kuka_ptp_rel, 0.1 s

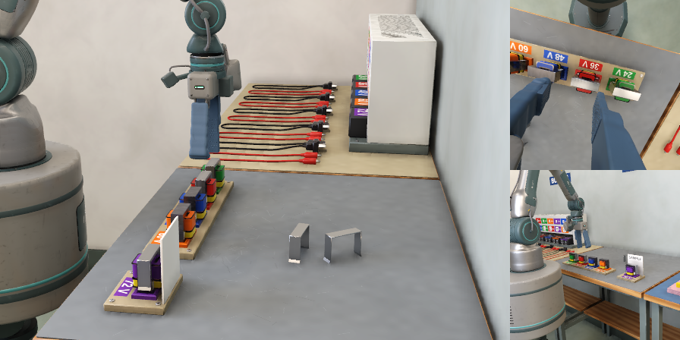R joints 13 14 131 -1 34 13, 410 -90 119, 2 -1 -100, 44 90 0, 68. Torso joints 163. Camera 152 -1391 481, 25 92 -29, 97 -26 0

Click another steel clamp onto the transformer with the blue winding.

PTP_REL {A1 1.97, A2 1.73, A3 -3.19, A4 0.01, A5 1.76, A6 0.76}
GRIP(74.3)
